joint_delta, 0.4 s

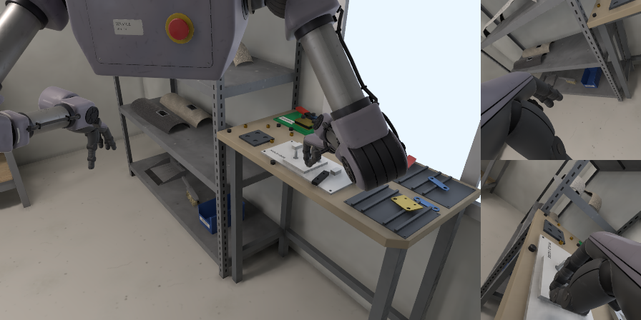R joints -32 29 116 52 -31 -38, 341 -304 53, 28 11 -95, 81 51 30, 0, tips 15 40 124, 21 49 125, 5 57 125, -12 43 55, -28 40 51. L joints -59 14 139 -2 -44 16, 180 300 116, 0 0 -100, -100 0 0, 96, tips 15 12 123, 26 -105 124, 5 -106 125, -16 -106 122, -40 -102 103. Torso joints 629. Base. Camera -690 -243 628, 86 13 -49, 15 -99 0

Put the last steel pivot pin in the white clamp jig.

R479505492545545449500t502513495i500495498m500490495r500500500l500500500 L500498500499500499500 B500500500
